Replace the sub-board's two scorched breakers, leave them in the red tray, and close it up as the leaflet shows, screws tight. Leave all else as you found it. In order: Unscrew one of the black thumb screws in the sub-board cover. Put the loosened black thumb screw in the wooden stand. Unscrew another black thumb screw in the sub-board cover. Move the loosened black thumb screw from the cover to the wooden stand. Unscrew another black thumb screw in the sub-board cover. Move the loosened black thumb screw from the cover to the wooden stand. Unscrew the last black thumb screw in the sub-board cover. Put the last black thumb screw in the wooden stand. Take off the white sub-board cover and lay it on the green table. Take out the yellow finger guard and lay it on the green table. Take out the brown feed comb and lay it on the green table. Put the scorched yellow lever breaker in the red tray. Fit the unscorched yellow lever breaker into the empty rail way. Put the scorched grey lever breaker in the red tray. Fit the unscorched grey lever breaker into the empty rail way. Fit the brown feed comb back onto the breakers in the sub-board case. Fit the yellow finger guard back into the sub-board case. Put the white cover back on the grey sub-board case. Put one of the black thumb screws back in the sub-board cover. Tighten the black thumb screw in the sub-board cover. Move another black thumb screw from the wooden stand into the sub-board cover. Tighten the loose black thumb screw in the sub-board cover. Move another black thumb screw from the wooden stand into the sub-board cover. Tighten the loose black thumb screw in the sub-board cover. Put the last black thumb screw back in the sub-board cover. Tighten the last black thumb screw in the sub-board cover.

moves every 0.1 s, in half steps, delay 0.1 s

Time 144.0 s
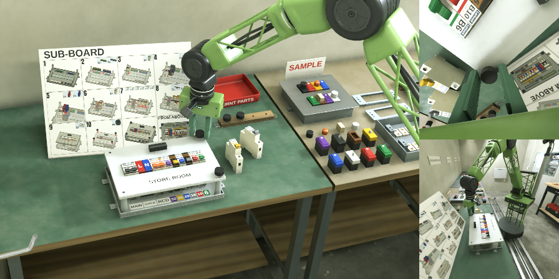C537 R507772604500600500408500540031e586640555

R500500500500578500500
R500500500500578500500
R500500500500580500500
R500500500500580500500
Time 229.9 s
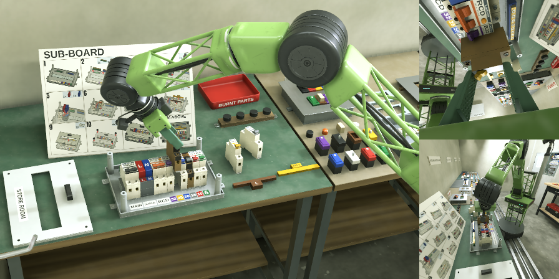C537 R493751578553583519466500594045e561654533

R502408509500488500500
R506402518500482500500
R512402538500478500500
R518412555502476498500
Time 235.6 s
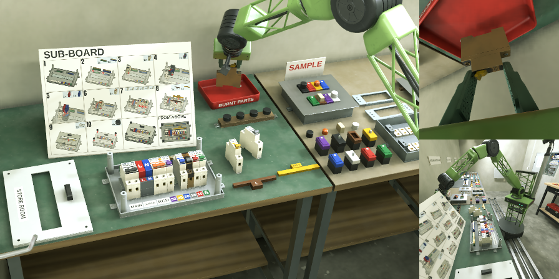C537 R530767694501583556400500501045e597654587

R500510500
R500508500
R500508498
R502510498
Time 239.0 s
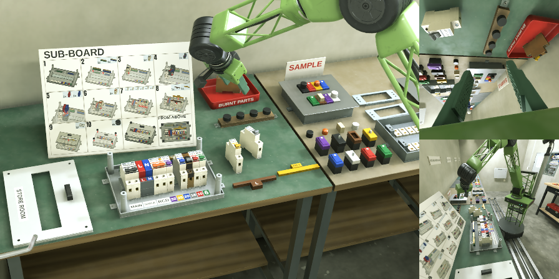C537 R533747631539583541429499570056e592634552

R504520398498530500500
R503534404498532500500
R503558423498534500500
R502578445498532500500
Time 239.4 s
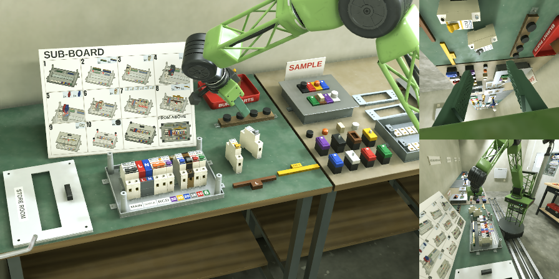C537 R534751608547583531445499584056e589633544

R500578471498524498500
R501556488500514500500
R500530498
hold
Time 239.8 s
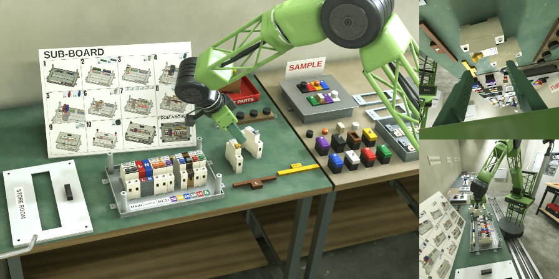C537 R534766601552582522462500592056e581641546

hold
hold
R500512498498502500500
R501524496
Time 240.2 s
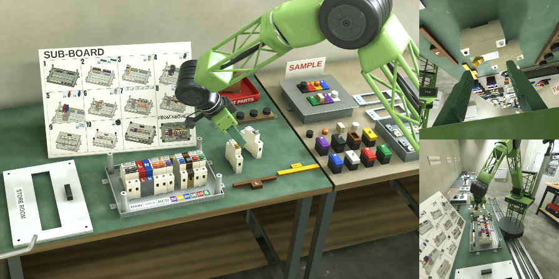C537 R534768600552583521462500593056e580641546

R498530498500502500500
R500524498
R500514498
hold
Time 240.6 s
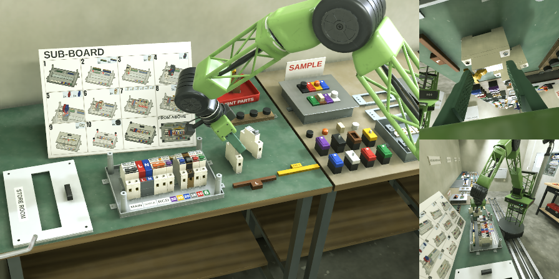C537 R534773600552583521463500593056e578643547

hold
R500500500500500500492
hold
hold
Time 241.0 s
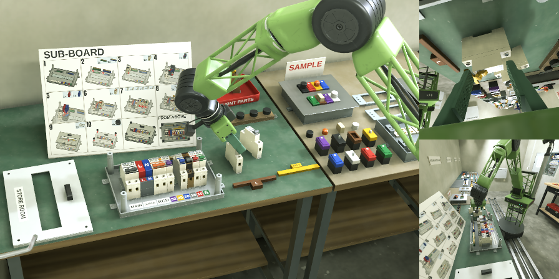C537 R534773600552583521463500593048e578643547

hold
R500500500500500500488
hold
hold
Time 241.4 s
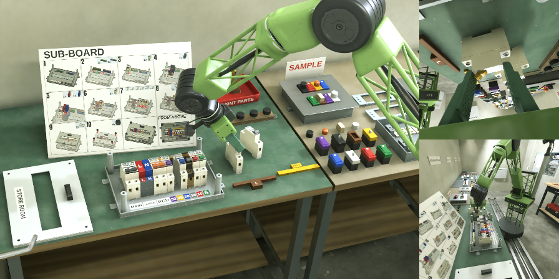C537 R534773600552583521463500593045e578643547

hold
hold
hold
R498470500
R494440499500502500500
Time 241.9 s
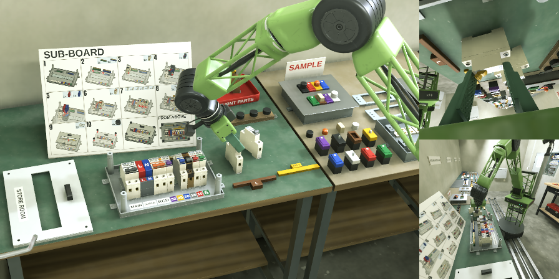C537 R534773600552583521463500593045e578643547

R484416490
R467412484
R449418472500502500500
R434434465
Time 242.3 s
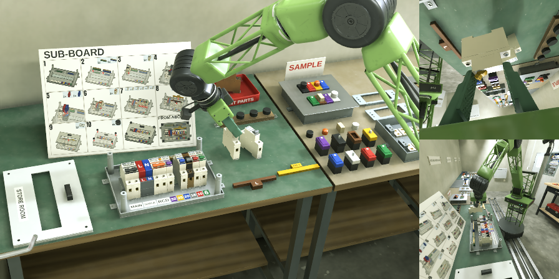C537 R529754597552583520464500593045e582637541

R421454460500502498500
R414464456
R410472455500502500500
R412478456
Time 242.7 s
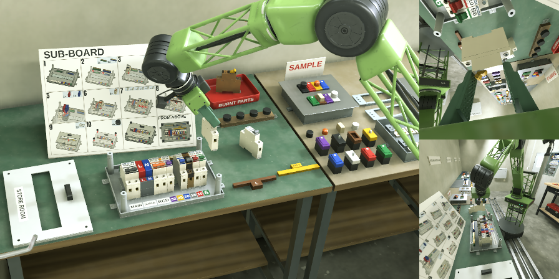C537 R513744589553583519465500594045e576641537

R417494457
R427512461500502500500
R454532477
R483544492
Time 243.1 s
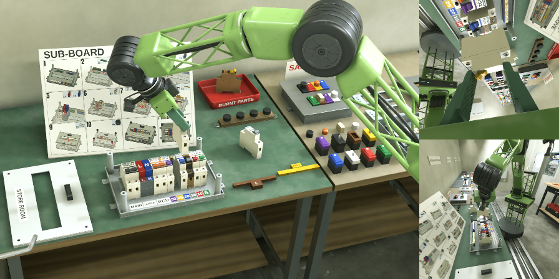C537 R494744579553583519467500594045e563653532

R498530498
hold
R500500500
hold
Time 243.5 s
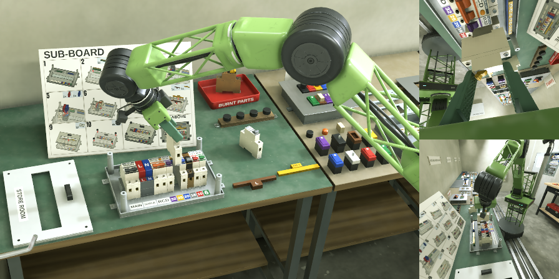C537 R493749578553583518467500594045e561654533

hold
R500502500
R500506500
R500510500
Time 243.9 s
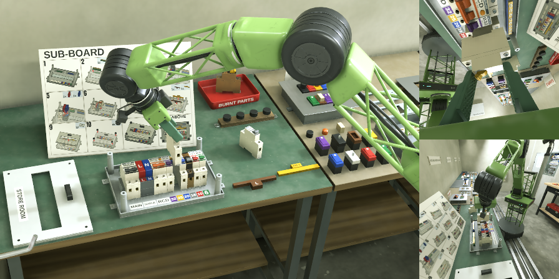C537 R493750578553583518467500594045e561654533

R500510500
R498508500
R498508500
R500508500
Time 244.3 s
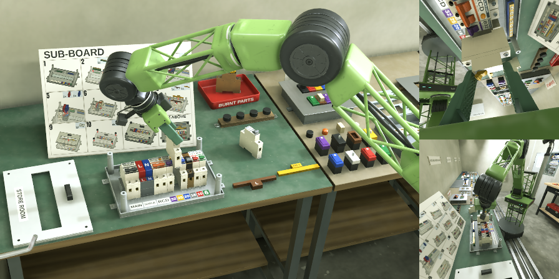C537 R493752578553583518467500594045e561655533

R502508500
R500508500
R500508500
hold
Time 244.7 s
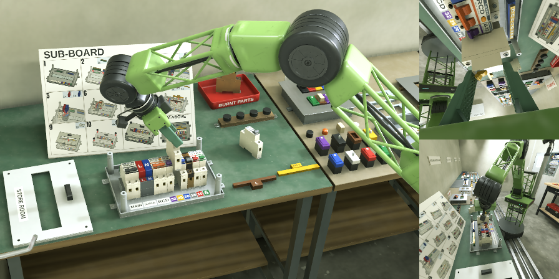C537 R493754578553583518467500594045e560656533

hold
hold
hold
R500518500
R500538500
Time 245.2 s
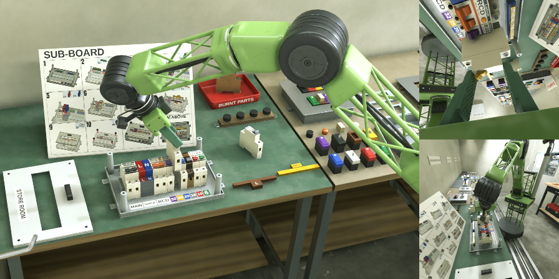C537 R493754578553583518467500594045e560656533

R498550500
R500548498
R500548500
R500544500
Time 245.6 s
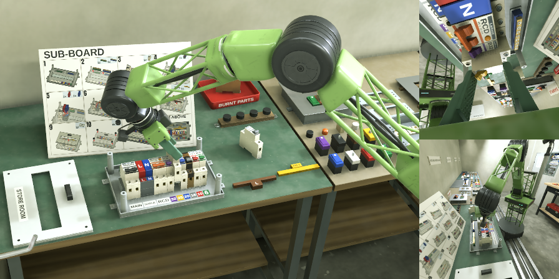C537 R493766578553583519467500594045e557660534

R500536500
R500524500
R502516500
R502518500
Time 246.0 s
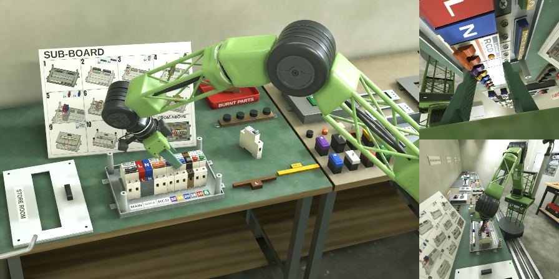C537 R493771578553583519467500594045e555663535

R502520500
hold
hold
R500512500
R500506500
R500504500
hold
hold
R500500500
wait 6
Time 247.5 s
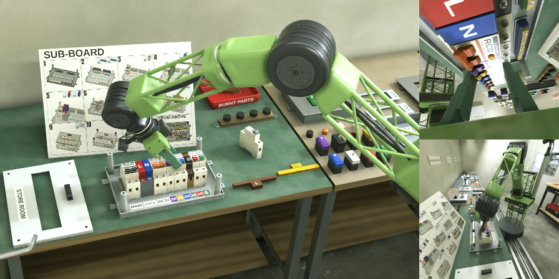C537 R493771578553583519467500594045e555663535

hold
R500500500500500500511
hold
hold
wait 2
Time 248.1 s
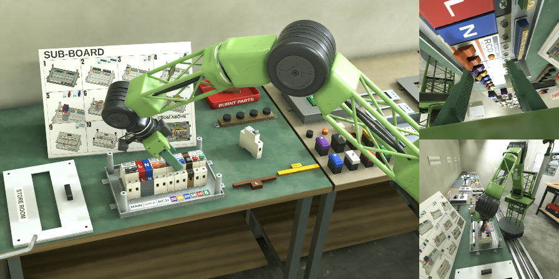C537 R493771578553583519467500594056e555663535

hold
R500482500
R500460500
R510446502
R521450507
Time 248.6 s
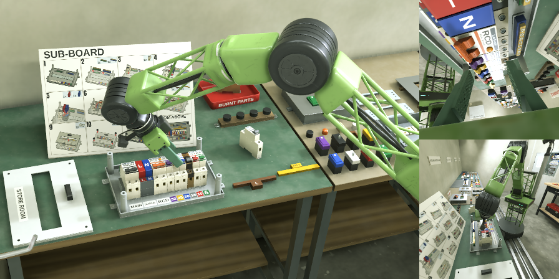C537 R493765578553583519467500594056e558659534

R536470512
R544496516
R532522513
R513534505
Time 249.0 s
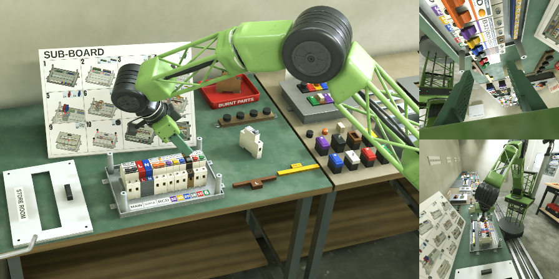C537 R501761581553583519467500594056e563653535

R502528500
R500508500
hold
hold
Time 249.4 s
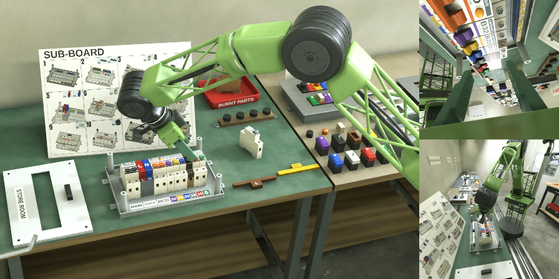C537 R502765581553583519467500594056e562655536

R500512500
R500524500
R500528500
R500524500
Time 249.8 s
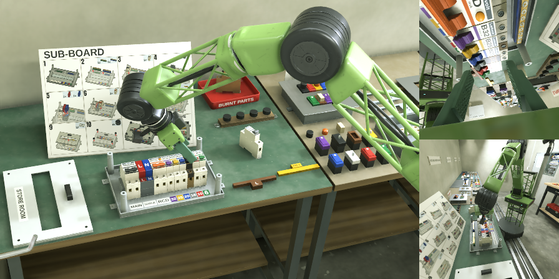C537 R502769581553583519467500594056e561656536

R500514500
hold
hold
R500500500500500500493
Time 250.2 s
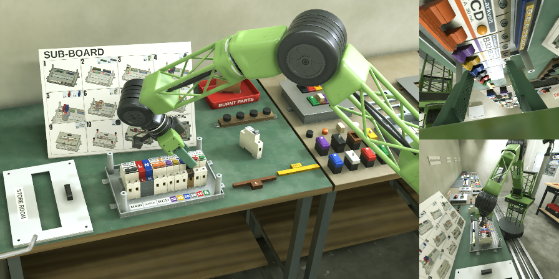C537 R502771581553583519467500594056e560657536

hold
hold
hold
R500500500500500500497
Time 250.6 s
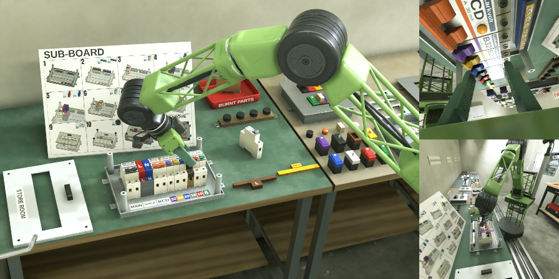C537 R502771581553583519467500594049e560657536

hold
R498500500500500500497
hold
R500500500500500500490
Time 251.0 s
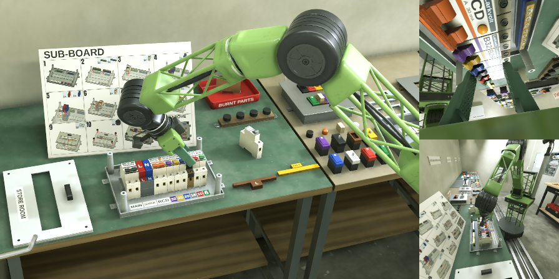C537 R502771581553583519467500594046e560657536

hold
hold
hold
R500496500
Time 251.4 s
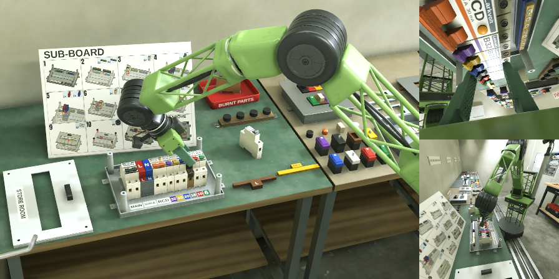C537 R502771581553583519467500594045e560657536

R500492500
R500488500
R500486500
R500488500
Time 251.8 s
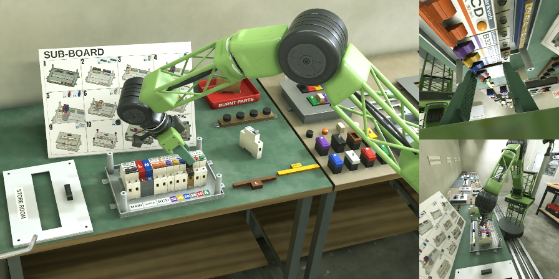C537 R502769581553583518467500594045e561656536

R500494500
hold
hold
R500474500
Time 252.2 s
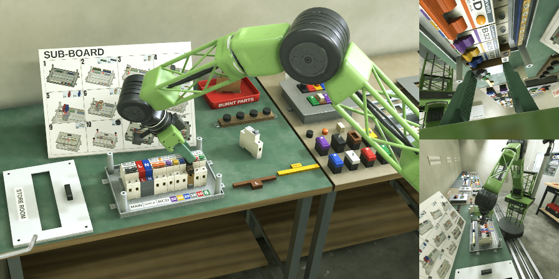C537 R502768581553583519467500594045e561656536

R500448500
R500432500
R500430500
R500426500500498500500
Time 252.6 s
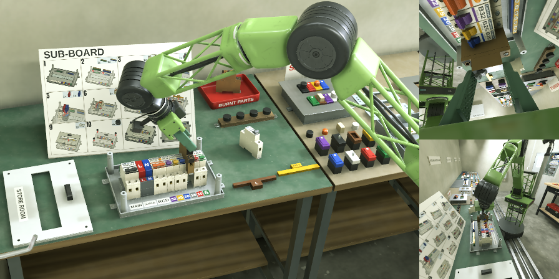C537 R502757581553583518467500594045e564652535

R500420502500492500500
R500410510500484500500
R504402519500478498500
R513406542500472500500
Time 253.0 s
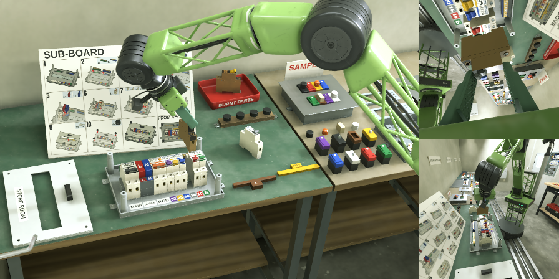C537 R502735583551583524457500590045e572643532

R518424566500470500500
R524448585500472500500
R526472596502472498500
R530492603502474498500
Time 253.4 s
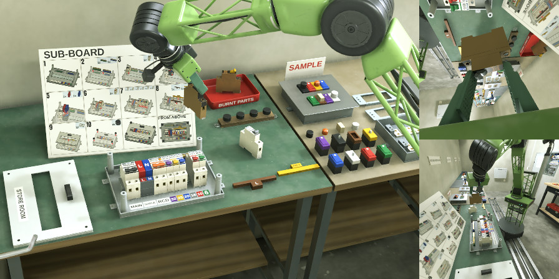C537 R506723598545583533440500580045e579637534

R530500603500476500500
R530504603500478500500
R532504604502478500500
R530506603502476500500
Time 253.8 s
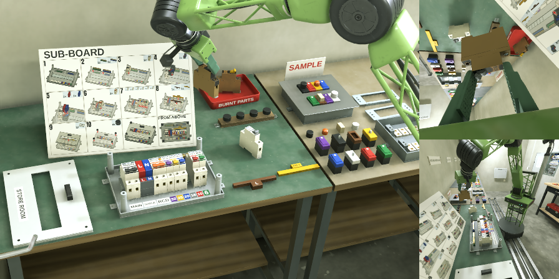C537 R513723621539583541427501568045e585636543

R530504603500476500500
R530504603500478500500
R530506603500478502500
R530506603502478502500
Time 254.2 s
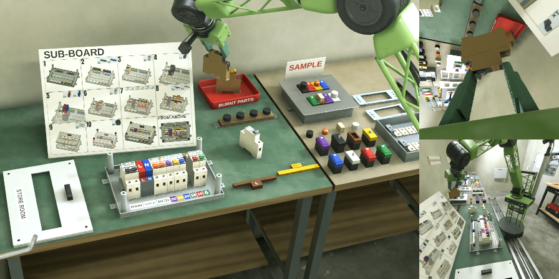C537 R520724647530583547415501552045e592636555

R530506603502478500500
R529510601500476500500
R527518600500474500500
R524536594502472500500
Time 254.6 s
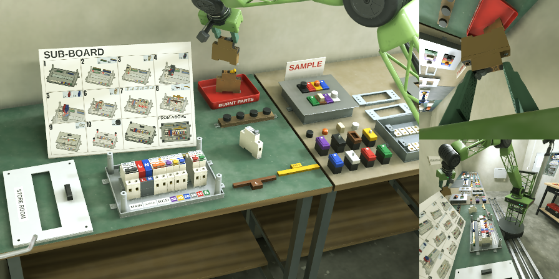C537 R527727670520583552407501536045e598638566

R521558581502472500500
R514580558500472500500
R506596538500472500500
R500604518500474500500
